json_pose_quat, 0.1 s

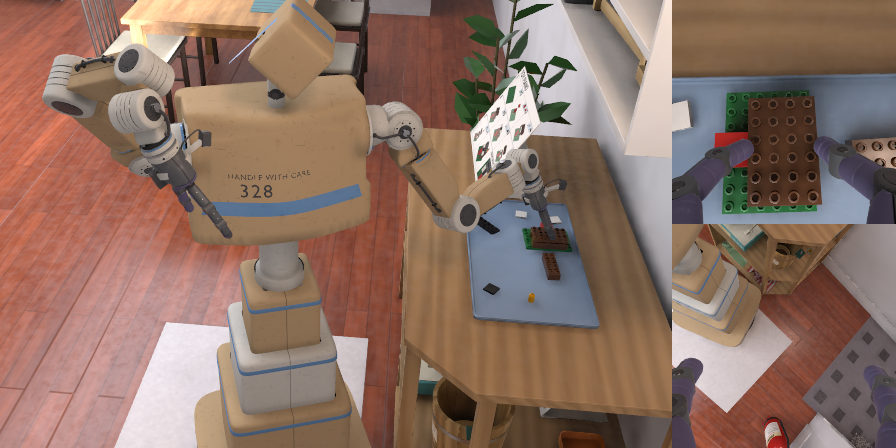R 370 -194 1287, 2 40 -92, 92 36 18, 126, tips 0 -74 146, 0 74 147. L -35 777 842, 16 44 -88, 95 -32 1, 48, tips 0 32 146, 0 -32 146. Base. Camera 1524 -268 2058, -80 22 -57, 25 97 2
{"right": {"position": [0.370, -0.194, 1.287], "rotation": [0.102, -0.537, -0.819, -0.177], "gripper": 0.126, "thumb": [0.000, -0.074, 0.146], "index": [0.000, 0.074, 0.147]}, "left": {"position": [-0.035, 0.777, 0.842], "rotation": [0.138, -0.788, -0.566, -0.199], "gripper": 0.048, "thumb": [0.000, 0.032, 0.146], "index": [0.000, -0.032, 0.146]}, "base": [0.000, 0.000, 0.000]}

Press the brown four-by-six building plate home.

{"right": {"position": [0.370, -0.194, 1.286]}, "left": {"position": [-0.034, 0.777, 0.842], "gripper": 0.039, "thumb": [0.000, 0.027, 0.146], "index": [0.000, -0.027, 0.146]}}
